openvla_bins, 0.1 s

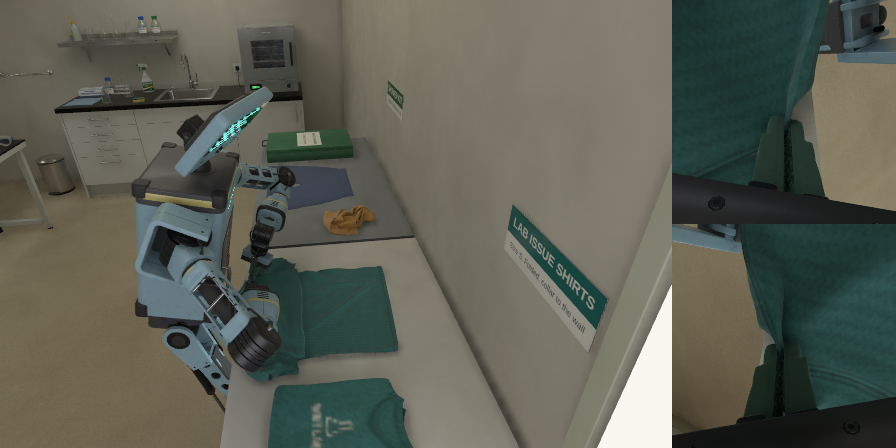R -304 390 1376, -30 84 44, 82 -1 57, 4. L -332 209 1695, -29 84 46, -92 -38 12, 3. Base. Camera 1042, -3 -87 -50

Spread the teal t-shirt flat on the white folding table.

127 129 128 128 128 128 12 127 129 128 128 128 128 11 128 128 128
